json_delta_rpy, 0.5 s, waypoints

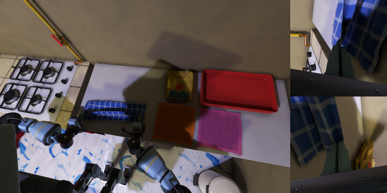R 536 -309 56, 89 5 -46, 46 2 89, 2. L 502 88 50, 88 4 -46, -46 -2 -89, 3. Base. Camera 370 -456 898, 33 15 -93, 16 -98 -11

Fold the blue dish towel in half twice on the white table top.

{"right": {"position": {"x": -7.6, "y": -0.2, "z": -18.9}, "rotation": {"roll": -0.1, "pitch": 2.5, "yaw": 0.0}, "grip": 0.03}, "left": {"position": {"x": -6.5, "y": 0.5, "z": -15.3}, "rotation": {"roll": 0.0, "pitch": 2.6, "yaw": 0.1}, "grip": 0.03}, "base": {"forward": 0.1, "left": -0.1, "turn_left": 0.0}}
